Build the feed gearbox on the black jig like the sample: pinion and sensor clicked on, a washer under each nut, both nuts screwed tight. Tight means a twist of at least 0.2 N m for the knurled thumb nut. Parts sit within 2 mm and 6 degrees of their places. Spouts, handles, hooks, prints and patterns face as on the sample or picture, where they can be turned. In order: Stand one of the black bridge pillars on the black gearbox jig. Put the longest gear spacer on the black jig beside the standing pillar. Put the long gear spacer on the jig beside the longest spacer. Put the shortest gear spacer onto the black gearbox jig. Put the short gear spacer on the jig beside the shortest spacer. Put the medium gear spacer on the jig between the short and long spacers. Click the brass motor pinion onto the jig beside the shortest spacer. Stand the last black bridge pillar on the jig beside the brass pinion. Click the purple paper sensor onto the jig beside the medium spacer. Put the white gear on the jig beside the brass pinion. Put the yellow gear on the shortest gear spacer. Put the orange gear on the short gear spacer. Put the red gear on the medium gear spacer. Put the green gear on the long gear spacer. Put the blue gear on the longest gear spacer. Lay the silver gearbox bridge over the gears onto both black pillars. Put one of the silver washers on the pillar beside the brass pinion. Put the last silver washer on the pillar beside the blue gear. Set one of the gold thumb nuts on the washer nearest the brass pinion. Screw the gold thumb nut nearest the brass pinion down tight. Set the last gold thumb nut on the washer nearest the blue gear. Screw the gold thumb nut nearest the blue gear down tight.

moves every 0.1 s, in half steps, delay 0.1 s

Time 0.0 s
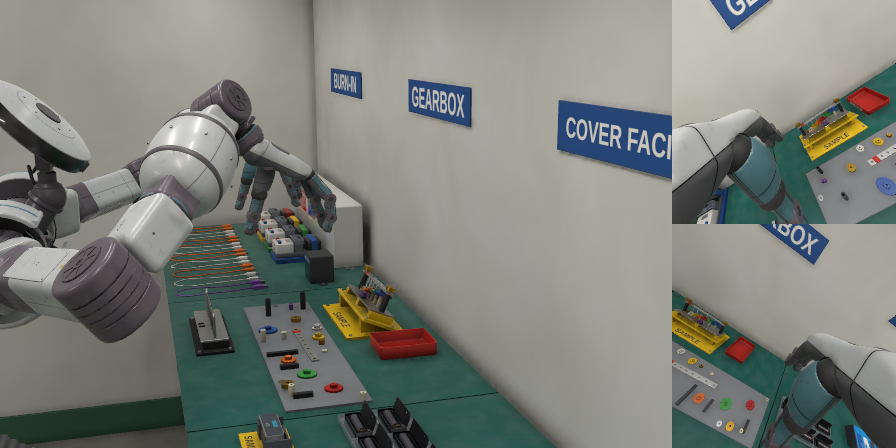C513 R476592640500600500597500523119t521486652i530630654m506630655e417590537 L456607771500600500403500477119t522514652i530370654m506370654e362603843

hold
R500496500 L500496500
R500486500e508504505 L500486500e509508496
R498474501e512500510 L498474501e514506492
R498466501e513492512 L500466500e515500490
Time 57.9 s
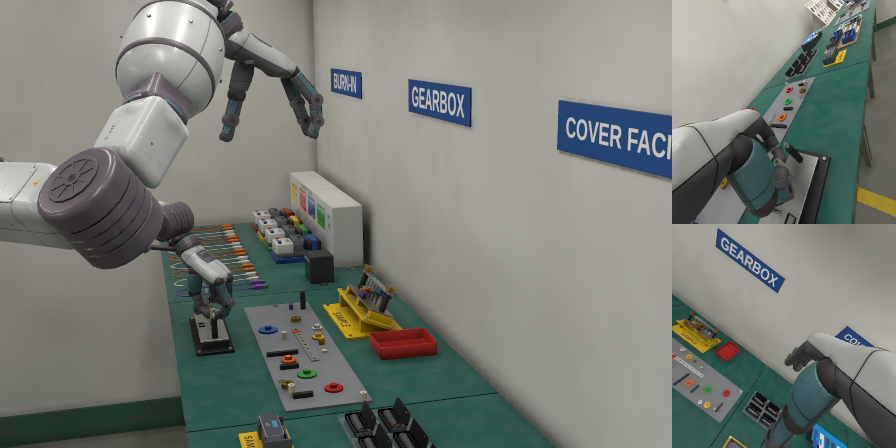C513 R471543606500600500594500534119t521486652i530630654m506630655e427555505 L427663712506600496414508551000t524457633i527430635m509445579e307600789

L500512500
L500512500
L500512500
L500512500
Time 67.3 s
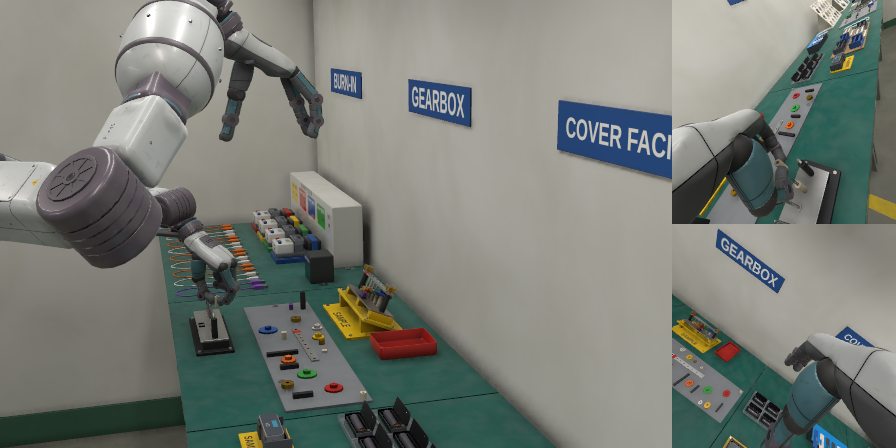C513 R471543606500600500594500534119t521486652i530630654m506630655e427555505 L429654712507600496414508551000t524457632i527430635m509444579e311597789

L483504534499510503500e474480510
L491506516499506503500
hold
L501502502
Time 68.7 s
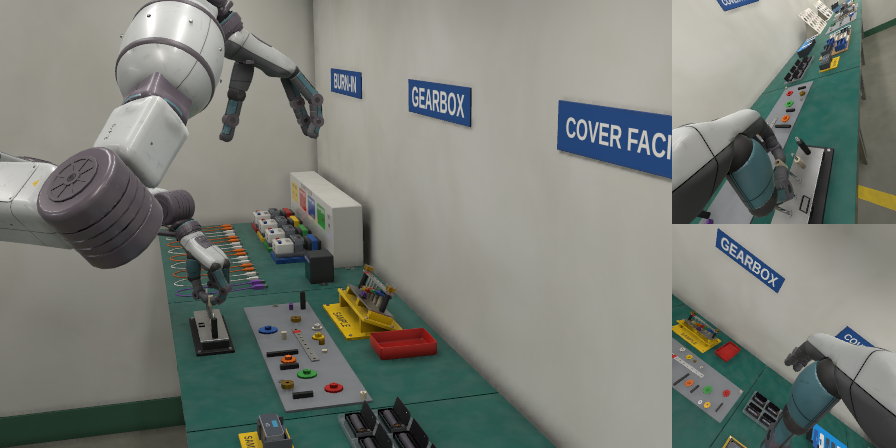C513 R471543606500600500594500534119t521486652i530630654m506630655e427555505 L425656719506600495418508556000t524457632i527430635m509444579e303592792

L500504500
L499504498
L500506500
L500508500
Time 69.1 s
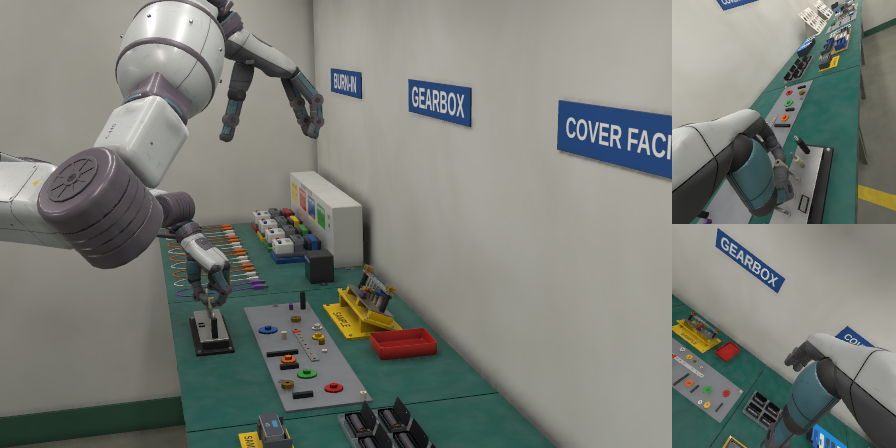C513 R471543606500600500594500534119t521486652i530630654m506630655e427555505 L425657719506600495418508556000t524457632i527430635m509444579e303593791

L500510500
L500512500
L500512500
L500512500
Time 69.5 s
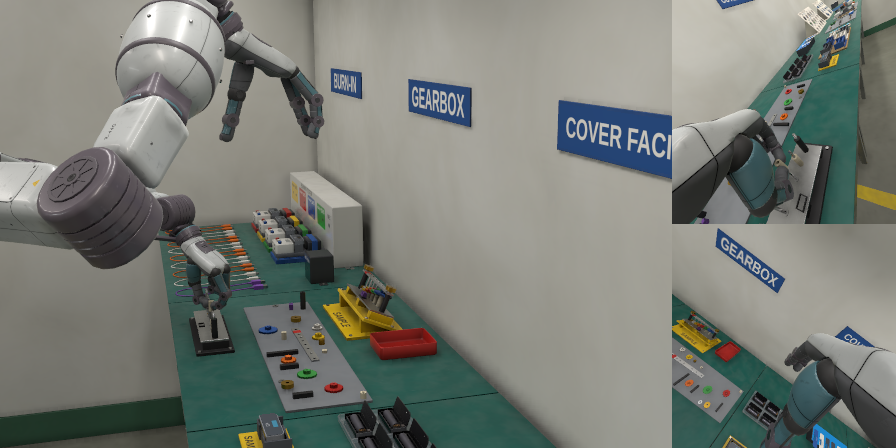C513 R471543606500600500594500534119t521486652i530630654m506630655e427555505 L425659719506600495418508556000t524457632i527430635m509444579e303594791

L500510500
L500510500
L500510500
L500512500
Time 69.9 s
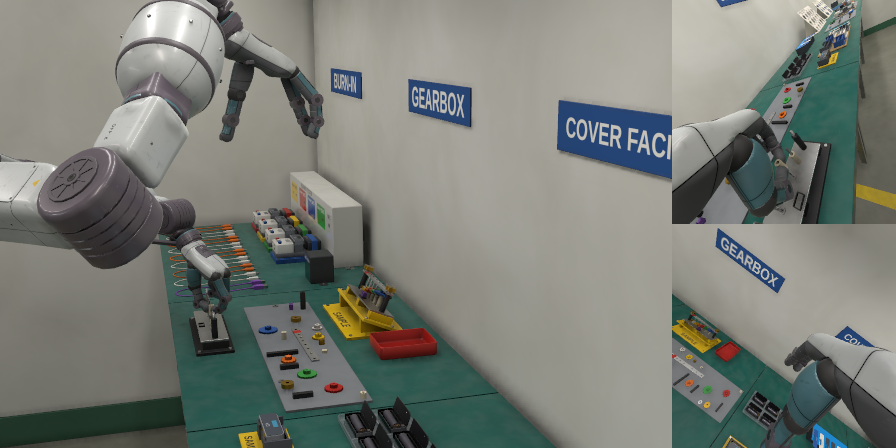C513 R471543606500600500594500534119t521486652i530630654m506630655e427555505 L425662719506600495418508556000t524457632i527430635m509444579e303595791

L500512500
L500512500
L500512500
L500512500
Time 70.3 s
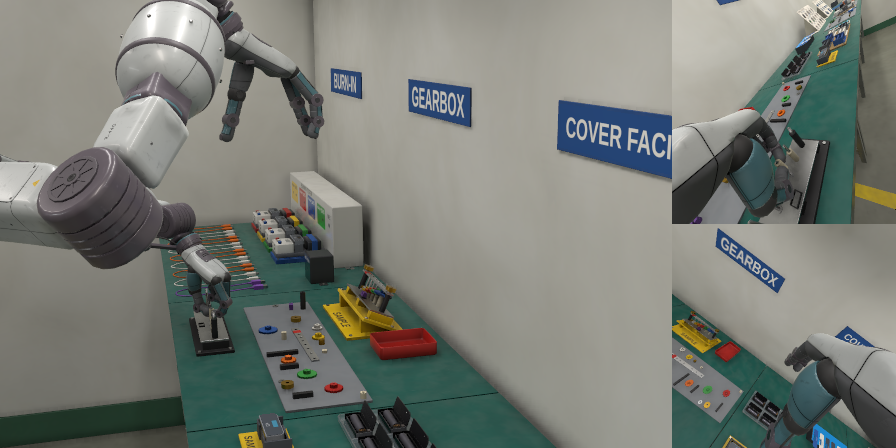C513 R471543606500600500594500534119t521486652i530630654m506630655e427555505 L425664719506600495418508556000t524457632i527430635m509444579e303596791

L500510500
L500510500t501496499i501505497
L500510500
L500512500
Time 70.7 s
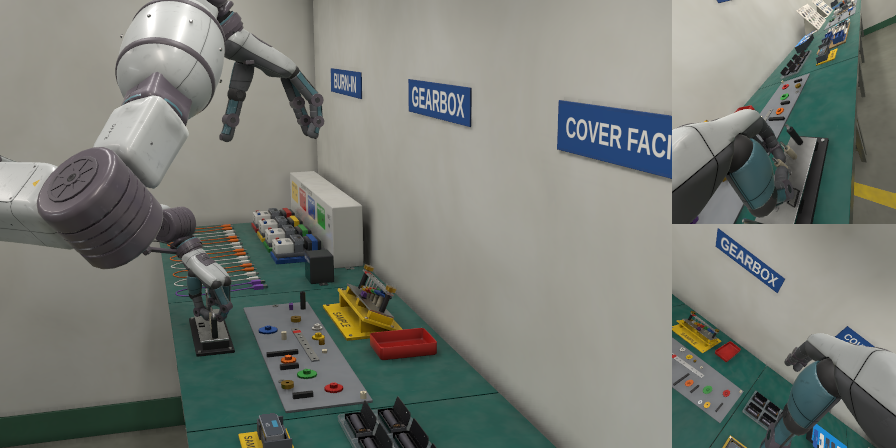C513 R471543606500600500594500534119t521486652i530630654m506630655e427555505 L425667719506600495418508556000t524457633i527430635m509444579e303597790

L500512500
L500510500
L500508500
hold
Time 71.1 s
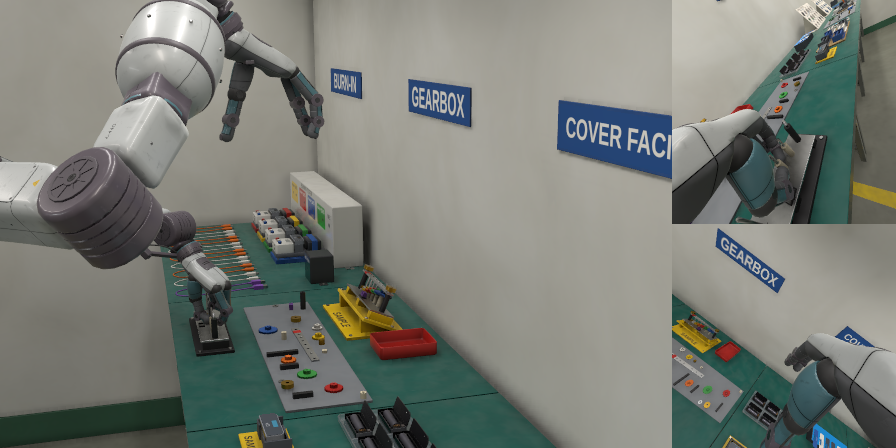C513 R471543606500600500594500534119t521486652i530630654m506630655e427555505 L425669719506600495418508556000t524457633i527430634m509444579e304598790

L500502500
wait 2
L500500500t500498499i500503499
L500498500t500500501i500501500
Lt500501500i500499500
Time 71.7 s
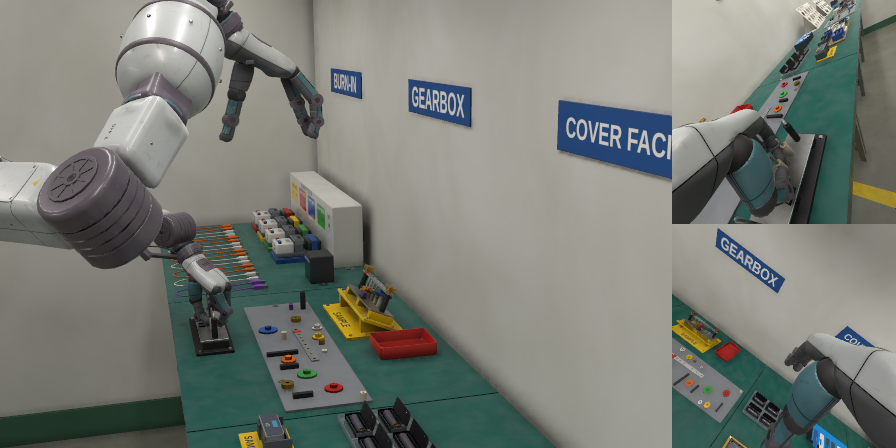C513 R471543606500600500594500534119t521486652i530630654m506630655e427555505 L425669719506600495418508556000t524457633i527430634m509444579e304598790

L500496500
L500490500t500501499i500499499
L500480500t500501500i500499500
L500460500t500504500i499496500
